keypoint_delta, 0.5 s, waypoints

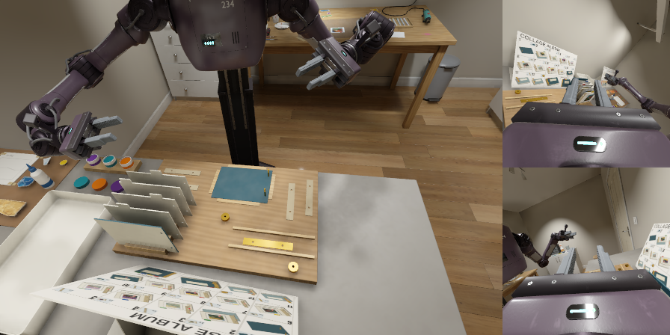R -356 348 469, 97 -24 -11, -5 23 -97, 40. L 105 294 541, -80 2 -61, -54 -47 70, 30. Base. Camera 663, -6 73 68, 100 8 0

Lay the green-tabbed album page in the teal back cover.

R488512472507586506506581525 L437589531482489548446534584 B500500500
